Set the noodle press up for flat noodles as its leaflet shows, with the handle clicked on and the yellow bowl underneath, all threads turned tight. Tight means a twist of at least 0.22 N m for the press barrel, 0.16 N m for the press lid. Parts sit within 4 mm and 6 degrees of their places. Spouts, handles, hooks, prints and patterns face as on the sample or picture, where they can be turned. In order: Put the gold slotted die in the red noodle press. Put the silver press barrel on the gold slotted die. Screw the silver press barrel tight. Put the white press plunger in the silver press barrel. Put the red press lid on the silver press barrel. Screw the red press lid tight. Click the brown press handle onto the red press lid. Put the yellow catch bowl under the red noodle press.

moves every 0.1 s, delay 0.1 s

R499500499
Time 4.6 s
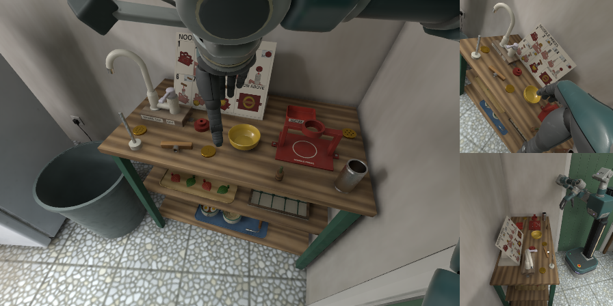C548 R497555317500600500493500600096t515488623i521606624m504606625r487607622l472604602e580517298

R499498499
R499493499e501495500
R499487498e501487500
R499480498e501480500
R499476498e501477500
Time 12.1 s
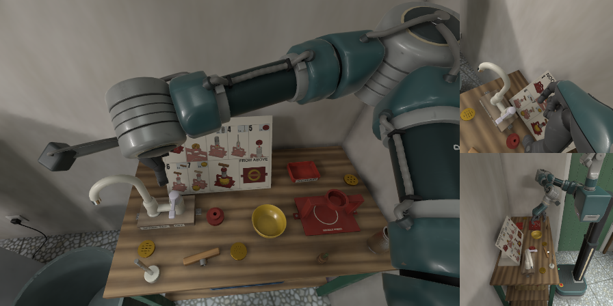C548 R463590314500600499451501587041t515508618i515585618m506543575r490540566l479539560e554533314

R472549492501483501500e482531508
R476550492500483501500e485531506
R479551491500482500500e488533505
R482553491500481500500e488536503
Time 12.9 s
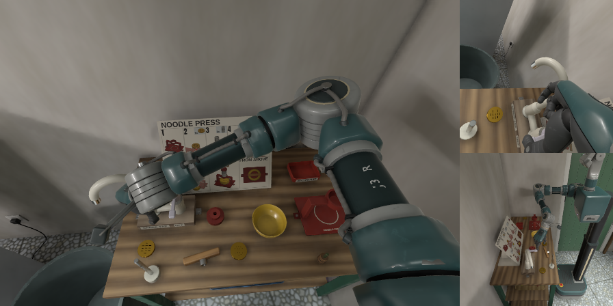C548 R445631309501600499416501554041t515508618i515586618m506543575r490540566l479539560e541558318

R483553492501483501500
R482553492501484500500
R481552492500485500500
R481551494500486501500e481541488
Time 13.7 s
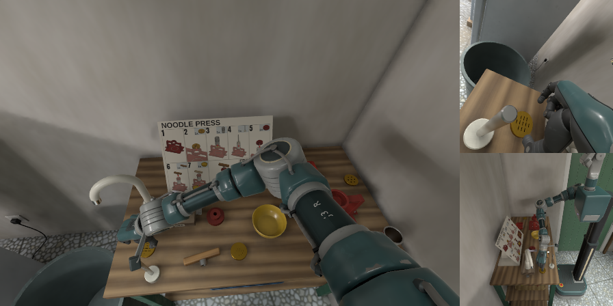C548 R432673304501600499401501514041t515508618i515586618m506543575r490540566l479539560e528588311

R498509499e499511495
Re500504498
R500499500
hold
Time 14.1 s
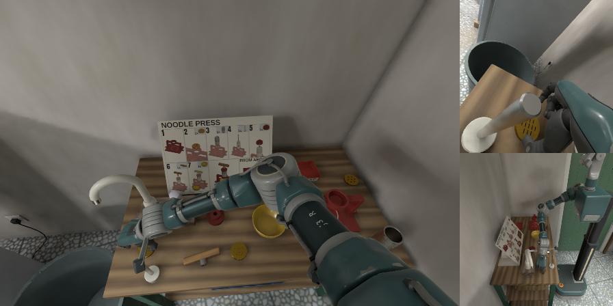C548 R431678303500600500400500509041t515508618i515586618m506543575r490540566l479539560e528594308

hold
hold
R500499498
R500499497
hold
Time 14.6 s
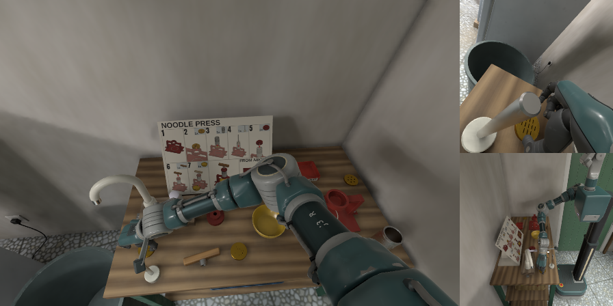C548 R431678303500600500400500510041t515508618i515586618m506543575r490540566l479539560e528594308

hold
hold
R503505505e503504499
R505510509500500499500e506511496
R505516508e506519491
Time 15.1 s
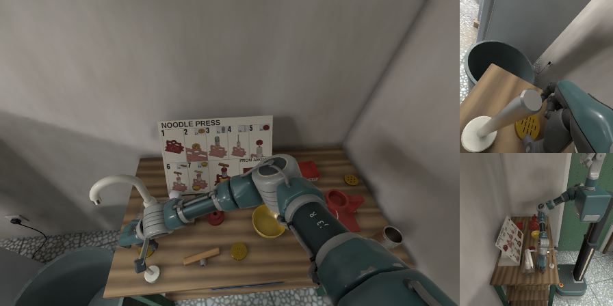C548 R432679304500600500400500510041t515508618i515586618m506543575r490540566l479539560e528594308

R502519502e503522488
R500518499e501520488
R499513499e500515491
R500506499
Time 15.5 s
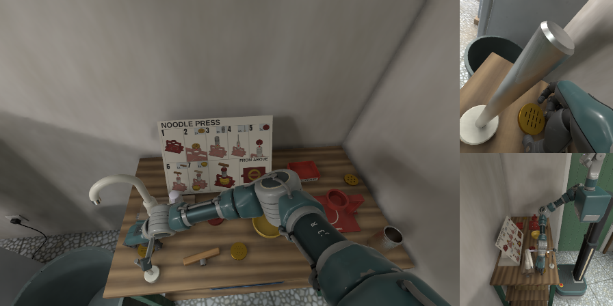C548 R432686306501600500400501509041t515508618i515586618m506543575r490540566l479539560e530602304

hold
R500503499
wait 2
R500504499t500503498i500499500
R500505499t500507500i500492500m500500498r500500498l500500499e502507495
R500506499t501513499i501486498m500500497r500500497l500500497e503510493
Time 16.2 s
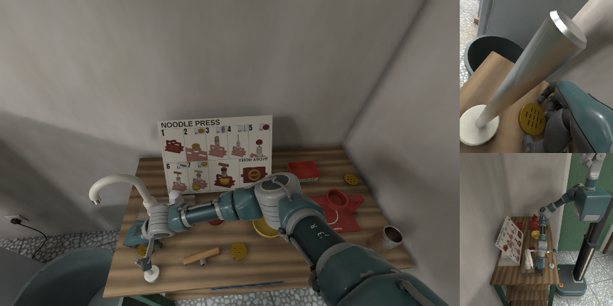C548 R432687306501600500400501509041t515508617i515585618m506543575r490540566l479539560e529604303

R501508499500500500500t501516498i502483497m500500497r500500497e503511492
R501510499m500500497r500500497l501500497e501511492
R500513499i501491497m500500497r500500497e501512491
R500513500m500500497r500500497l501501498e501512492
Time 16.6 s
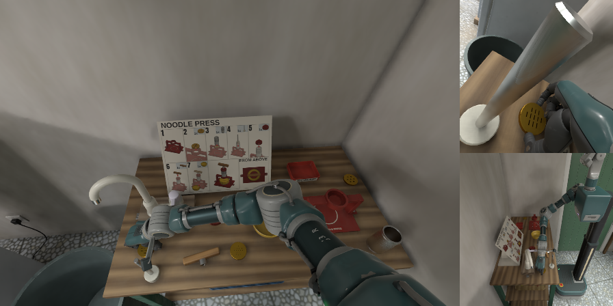C548 R432687306501600500400501509033t515512615i516577617m506544571r490540563l479539557e530607301

Rt501515498i501492497m500500497r500500497l500500498e502511492
Ri501492497m501500497l500500498
Rt501516498i501492497m501500497r500501497l500500498
R501511499
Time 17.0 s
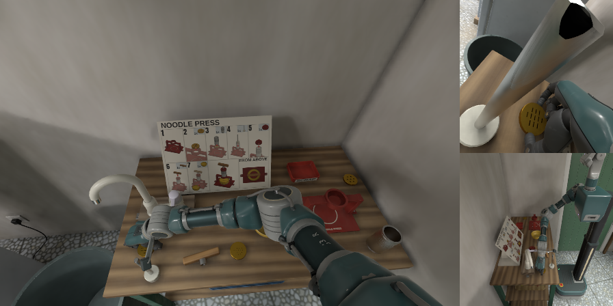C548 R431688307501600500400501509034t515511613i516576614m506544567r490540560l479540554e530610300

Rt502515498i501491497m500500497l500501498
hold
Rt502515498i501491497m500501498r500501499l500501499
hold
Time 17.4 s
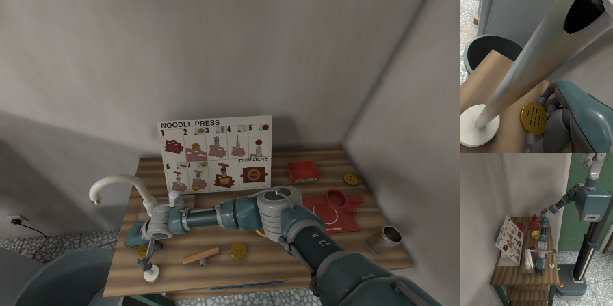C548 R431689306501600500400501509033t515512611i516576612m507544564r490541557l478541552e530610299

hold
Rr499501499l500501500
R501508499
hold
R501506499
R501504499
R501501499
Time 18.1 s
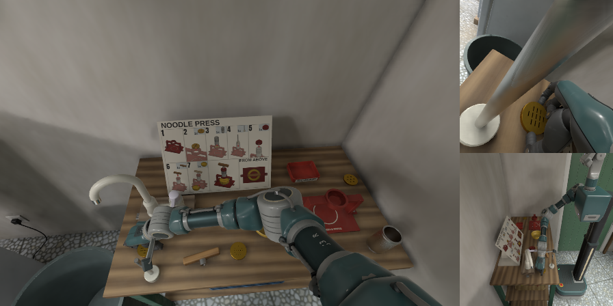C548 R432689306501600500400501509033t515512610i516577611m507545563r490542556l478542551e530610299

R501499499
R500498499
R500496499
R500494499
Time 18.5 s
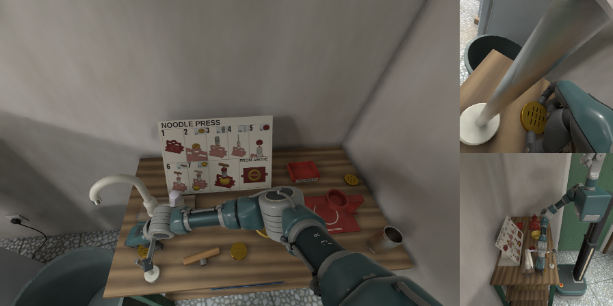C548 R433688306501600500400501509033t515514611i516578612m507545563r490542556l478542551e531610299

R500491499
R501487499
R502481498
R506474498
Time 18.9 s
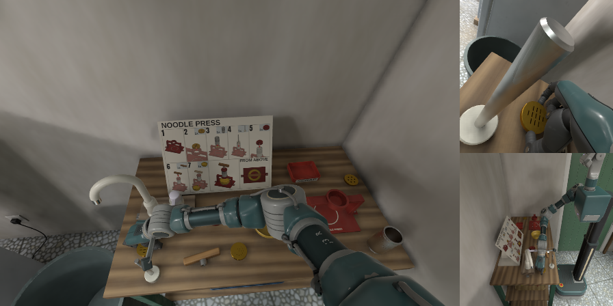C548 R433685306501600500400501509033t515514612i516578612m507545563r490542556l478542551e533609300

R509465498
R515459498500499500500t500512498i501489497
R519456498e524478516
R525458497e528476515
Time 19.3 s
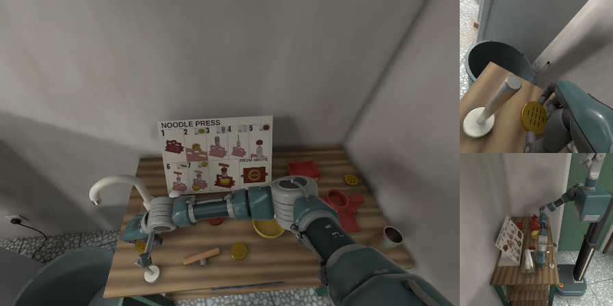C548 R436672305501600500400501509033t515514612i516578612m507545563r490542556l478542551e539604304

R530460497500499499500e532477512
R536465496500498499500e537479508
R540470496e540480504
R543475497499498500500
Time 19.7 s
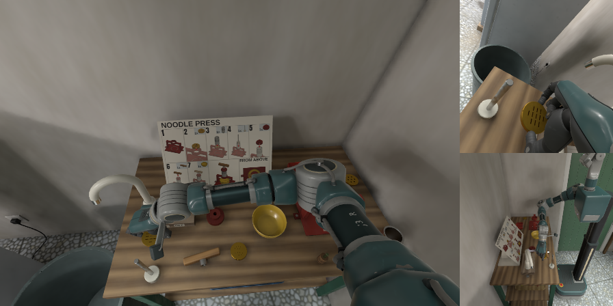C548 R448656304501600501400501507033t514514612i515578612m507545563r490542556l478542551e552595308

R545479498499498500500
R546484498500497499500
R547487499500497499500
R548490499500497499500
